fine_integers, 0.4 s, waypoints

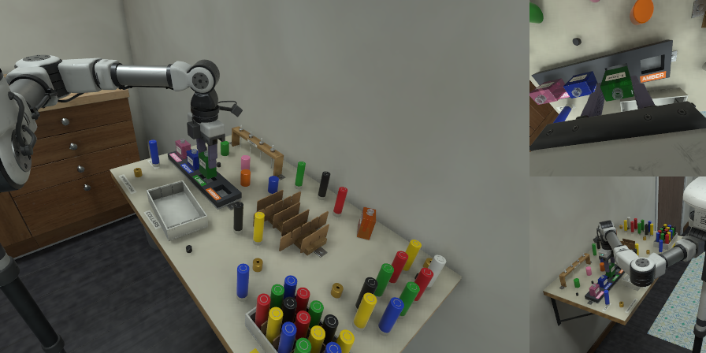R 619 216 86, -1 0 -100, 24 -97 0, 46. Base. Camera 433 -481 521, 39 73 -56, 90 -43 7
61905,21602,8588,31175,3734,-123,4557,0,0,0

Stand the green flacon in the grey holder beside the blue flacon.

61923,21682,8197,31171,3780,-108,3574,-7,-11,0
